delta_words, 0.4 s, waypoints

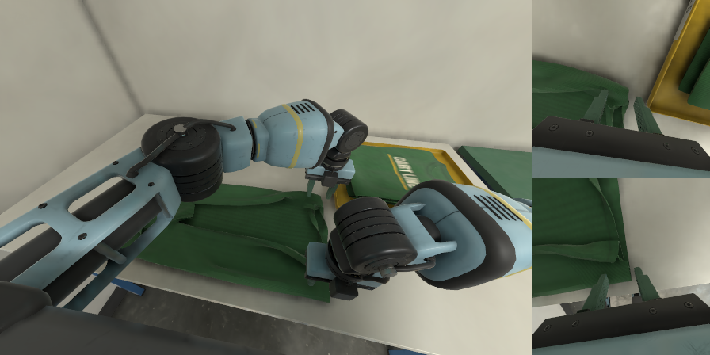R 122 413 102, -2 100 0, 99 2 -16, 46. L 156 408 334, -3 100 1, 99 3 -16, 47. Base. Head 9 46. Camera 456, 0 72 70, 100 0 0

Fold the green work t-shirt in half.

R left 2 down 30 near 2 tipleft 2 L right 2 down 32 near 4 tipleft 2 B500500500
